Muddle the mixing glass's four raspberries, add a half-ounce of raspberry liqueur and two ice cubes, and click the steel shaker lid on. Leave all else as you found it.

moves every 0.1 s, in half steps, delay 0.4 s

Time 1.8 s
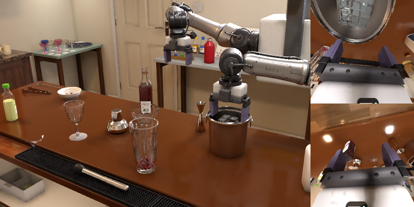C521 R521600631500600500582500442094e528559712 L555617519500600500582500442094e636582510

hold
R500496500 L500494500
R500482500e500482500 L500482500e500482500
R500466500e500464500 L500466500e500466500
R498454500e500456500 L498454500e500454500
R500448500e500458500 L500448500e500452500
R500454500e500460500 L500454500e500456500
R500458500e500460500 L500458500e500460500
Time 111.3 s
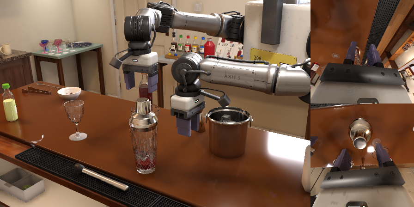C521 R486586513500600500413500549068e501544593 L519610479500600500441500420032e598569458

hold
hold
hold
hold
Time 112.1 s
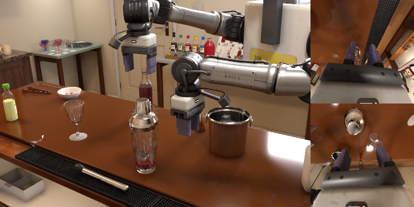C521 R486576520500600500413500549068e499539600 L519610479500600500441500420032e598569458

hold
hold
hold
hold
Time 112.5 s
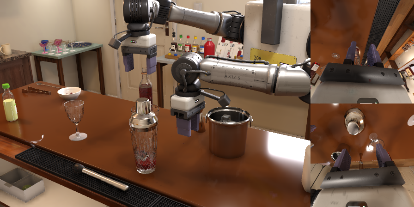C521 R485576520500600500413500549068e499539600 L519610479500600500441500420032e598569458

hold
hold
hold
hold
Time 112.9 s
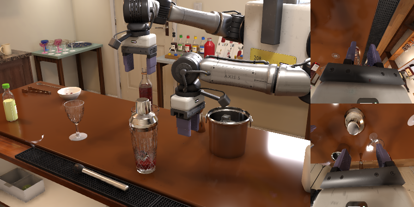C521 R486576520500600500413500549068e499539600 L519610479500600500441500420032e598569458

hold
hold
hold
hold
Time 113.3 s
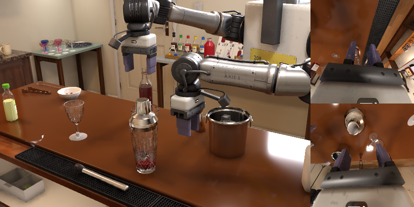C521 R486576520500600500413500549068e499539600 L519610479500600500441500420032e598569458

done
